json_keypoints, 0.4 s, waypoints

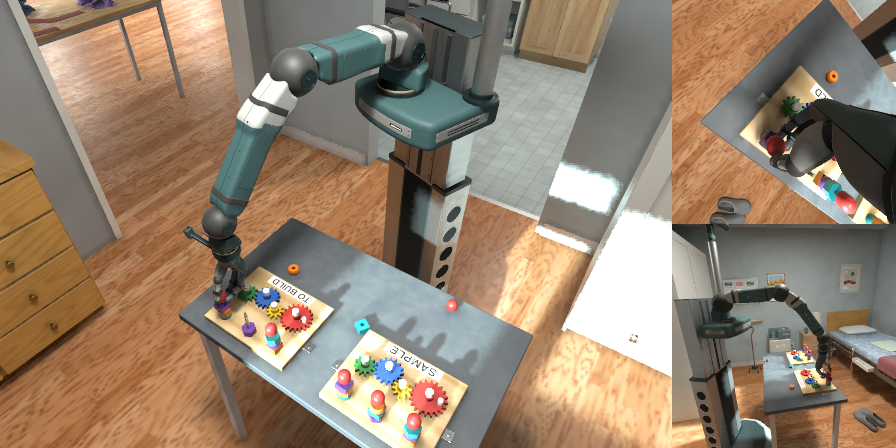R 667 75 100, 57 19 -80, -76 -25 -60, 18, tips 12 29 124, 21 67 126, 4 58 123. Base. Camera 852 863 1020, -42 -61 -67, -82 57 -2
{"arm": {"points": [598.4, 52.6, 196.3, 681.4, 79.9, 111.9, 652.2, 70.3, 88.8], "thumb": [11.6, 28.7, 123.6], "index": [20.9, 66.7, 126.1], "middle": [3.8, 57.6, 123.2]}, "base": [0.0, 0.0, 0.000]}

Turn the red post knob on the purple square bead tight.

{"arm": {"points": [599.0, 50.0, 196.4, 676.1, 73.7, 106.9, 659.6, 68.6, 93.9], "thumb": [24.8, 52.4, 115.4], "index": [20.1, 46.7, 119.0], "middle": [3.9, 53.6, 122.0]}, "base": [-0.1, 0.0, 0.000]}
